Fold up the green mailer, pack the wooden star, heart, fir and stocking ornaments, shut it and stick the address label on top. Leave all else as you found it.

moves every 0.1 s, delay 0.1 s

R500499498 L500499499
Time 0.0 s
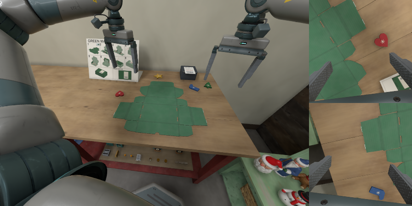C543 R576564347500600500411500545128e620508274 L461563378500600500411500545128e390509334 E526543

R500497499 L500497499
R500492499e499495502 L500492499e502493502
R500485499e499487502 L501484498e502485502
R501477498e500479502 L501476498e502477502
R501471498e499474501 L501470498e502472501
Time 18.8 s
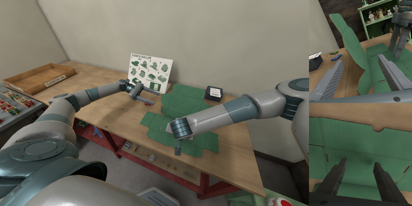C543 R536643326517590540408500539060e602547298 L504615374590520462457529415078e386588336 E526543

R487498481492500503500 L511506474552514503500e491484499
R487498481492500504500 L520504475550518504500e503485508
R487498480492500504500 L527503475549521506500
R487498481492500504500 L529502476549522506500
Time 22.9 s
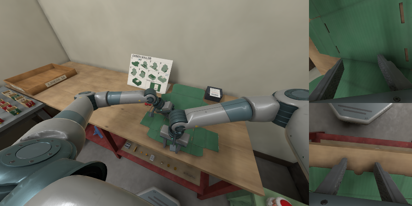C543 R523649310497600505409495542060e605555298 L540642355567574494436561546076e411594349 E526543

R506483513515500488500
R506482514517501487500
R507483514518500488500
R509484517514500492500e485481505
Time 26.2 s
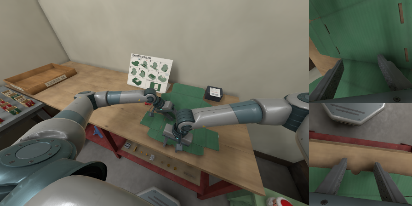C543 R523648310489599503409488539060e611557296 L540641355567574494436561546076e411594350 E526543

R504501504502492497500
R504501504501492490500
R503500505501495484500
R502499507503501484500
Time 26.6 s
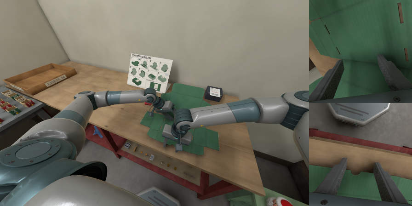C543 R523649310496600501406496533060e605555298 L540641355567574494436561546076e410593350 E526543

R501497508506506488500e470483514
R502495509509506493500e484488507
R502493508511503497500e492488503
R502494508
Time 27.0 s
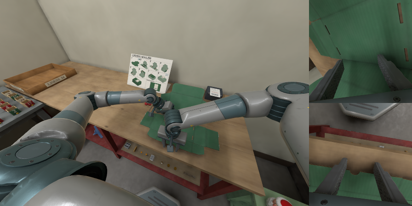C543 R523648311507600506408504538059e598551302 L540641355567574494436561546076e411593349 E526543

hold
hold
hold
R505491509507500499500
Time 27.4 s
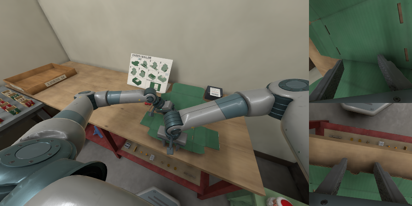C543 R523647311507599510407503538059e597549302 L540641355567574494436561546076e411593349 E526543

R508485512511499499500
R511481517516499497500
R511481520518499496500
R511483524516500495500
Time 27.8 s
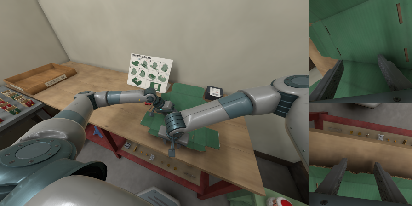C543 R525642314509597522407500536060e598545302 L540641355567574494436561547076e411593350 E526543

R511486525511501496500
R509491520506501498500
hold
hold
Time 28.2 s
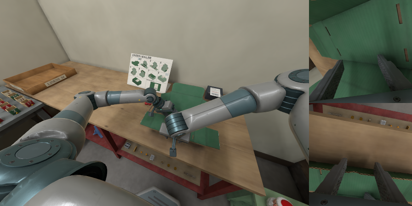C543 R528639320512594531407500536060e597542301 L540641355567574494436561546076e411593349 E526543

hold
hold
R519499508501500499500
R536498515500499500500
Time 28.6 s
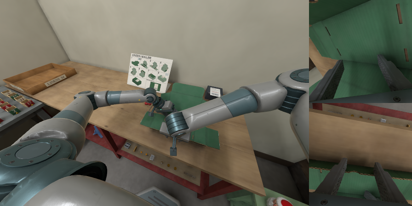C543 R528639320512594531407500536060e598542301 L540641355567574494436561546076e411593349 E526543

R550498518497499501500
R553498518494500503500
R548498519490501504500
R539499520488501504500
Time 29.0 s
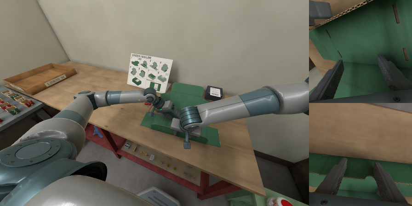C543 R543638325509596525406500534060e613540292 L540641355567574495436561547076e410593349 E526543

R526503518489501504500
R515507513491501503500e508503495
R507508508494500502500
hold
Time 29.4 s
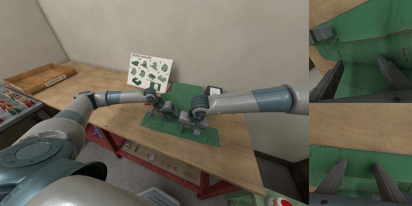C543 R550640330505599514406499535060e618540289 L540641355567574494436561547076e410593349 E526543

R501498497501501499500
R498490489504501498500
R495485482505501497500
R494482477505503499500
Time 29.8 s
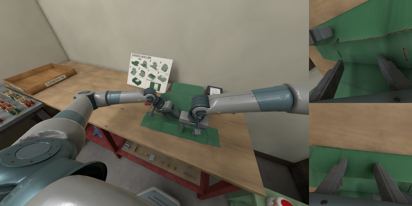C543 R549638328505599515406500535060e618539288 L540641355567574494436561547076e410593349 E526543

R498482474502516504500
R503481472498531511500 L500510497
R508481472495543517500e534502472 L500500497498497500500
R511481472493548520500e540504465 L499487497496493501500
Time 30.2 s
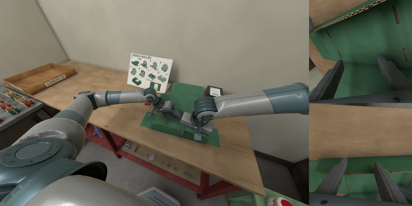C543 R549632319501599515419492558060e624536283 L540641354567574495436561546077e410593349 E526543

R514485473491550520500 L497468494484482503500
R517490473489550519500 L494451491472471506500
R521496474487550518500 L491449485462462508500
R523499476486550518500e541518452 L488459479458459509500
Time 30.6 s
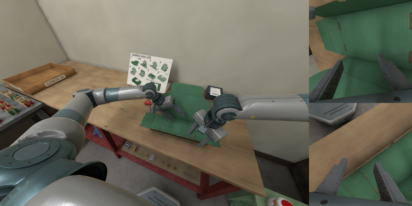C543 R554628310486599508466488593060e638540269 L538629352564576494425565511078e411589350 E526543

R525500477486549518500 L485475472457458509500
R524501478486548518500 L482488466456458509500
R521511475487540517500 L480496462456457509500
R518521473489530515500 L479500460456457510500e483502492
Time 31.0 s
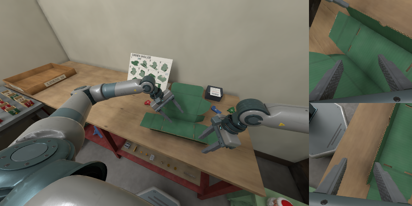C543 R561628303469595505521502598060e650546252 L532623342561578486429546446078e408587350 E526543

R512521478493517510500 L479500460456458510500
R507513487496508505500 L480504462458460509500
L485520471470471506500
L492540482
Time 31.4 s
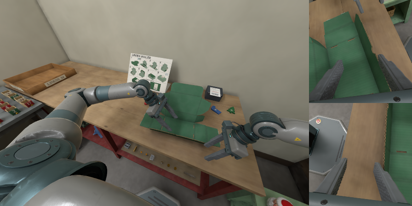C543 R564634298462592504535510593060e654552243 L526624332561576479457510410078e403588348 E526543

R499500500500500500500 L501557491
L508562496
L508547498
R500500499
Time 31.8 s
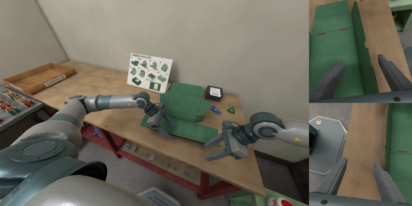C543 R565634298461592504535511593060e655552242 L527641328562575477465500406078e401596343 E526543

hold
L500502499
hold
hold
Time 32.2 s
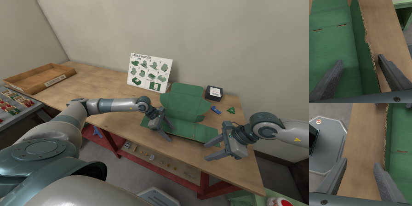C543 R565634298461592504535510593060e655552243 L528645329562575477465501406078e401600341 E526543

hold
L500499499
L501499498
hold
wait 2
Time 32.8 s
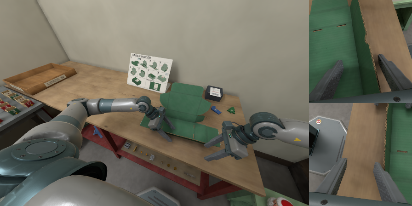C543 R565634298461592504535510593060e655552242 L528645328562575477465501406078e402600341 E526543

hold
R499499499500500500460 L504501501500497500460
R500501500500500500460 L507503502500495500460
R505511507502497499460 L507503502500495500460
R509522516504495499476 L504502501500497500460
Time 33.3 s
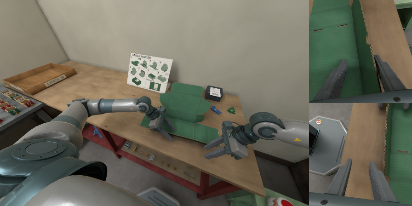C543 R564634298461592504535510593024e655552243 L529646329562575479467500406045e402601341 E526543

R507526527505495499500e494513514 L501504500500498500464
R504522535505497499500 L500507499
R507513537504499498500 L499509499
R513506534503500498500 L499511499
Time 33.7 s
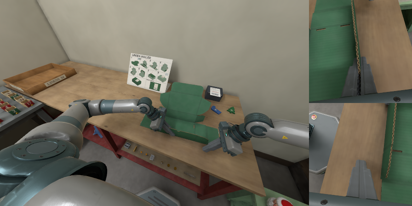C543 R567642307462592507530506595000e652557248 L530646330563575481470501405003e403602342 E526543

R516502532 L499512499
R513500533502500499500
R505500534502500500500
R498500535503500499500
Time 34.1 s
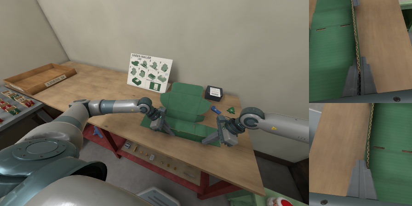C543 R571643317463593508530504595000e651557251 L530646330563575481470501405003e403602342 E526543

R489499534e485500526
R481499531e482497530
R472499525498501501500 Le501502499
R467499518494501502500
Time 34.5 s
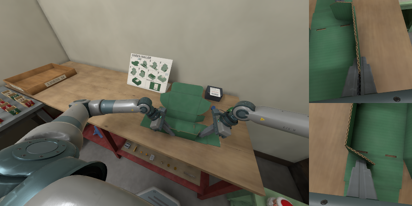C543 R569643327464593510530501595000e647558259 L530646330563575481470501405003e403602342 E526543

R464499508492500503500
R464499499491500503500
R467499491491500503500
R473499487492500502500
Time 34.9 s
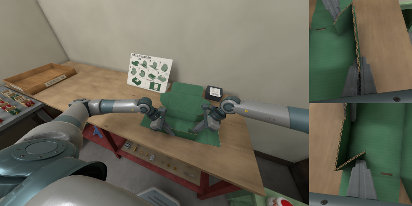C543 R557643331461592502530511595000e638558271 L530646330563575481470501405003e403601342 E526543

R482499489495500502500
R493500494
R511500505503500499500
R530500513508500498500
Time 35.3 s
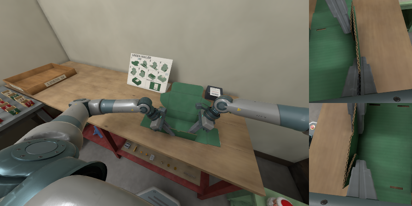C543 R551643328460591497530517594000e637559273 L530646330563575481470501405003e403601342 E526543

R553498513512500496500
R570496510513500496500
R576495516510498496500
R575495528506496497500
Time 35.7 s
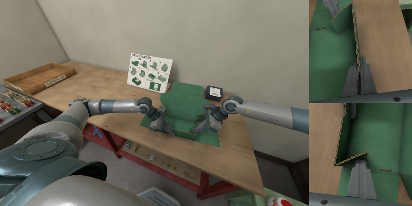C543 R568642332463593508530504595000e645558261 L530646330563575481470501405003e403601342 E526543

R569497544502493497500e496502506
R561499556500491497500e483504524
R543500563500489499500
R524500567501489501500
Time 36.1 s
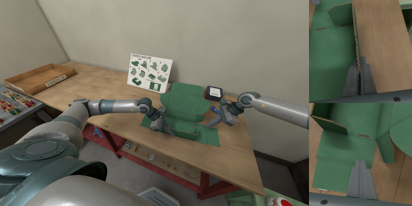C543 R588642344465593508524500597000e644559262 L530647330563575481470501405003e403601342 E526543

R498499564501490504500
R473499557502492507500
R457500535502495511500
R453500508502497514500
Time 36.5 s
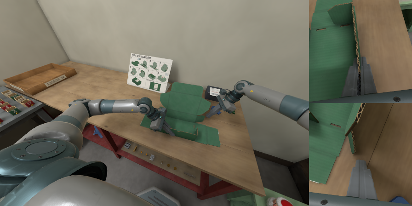C543 R590641366459591504511501599000e628566281 L530646330563575481470501405003e403601342 E526543

R468503483502502513500
R489505468502507508500
R504506460502514506500
R507504456502518506500e547501443
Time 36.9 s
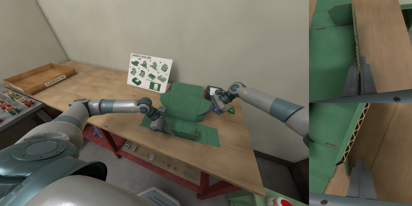C543 R581643362449585508514500599000e635570272 L530646330563575481470501405003e403601342 E526543

R499503455503521510500
R488501457504523515500
R477501463504524514500
R468500472503525510500
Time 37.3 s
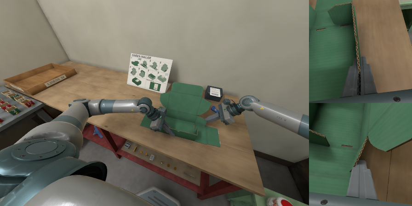C543 R580644348443579524538499593000e649572252 L530646330563575481470501405003e403601342 E526543

R463499482502524505500e510479487
R463498492501522503500e501479504
R465498499500521502500e496490511
R467498508499521502500e491515513
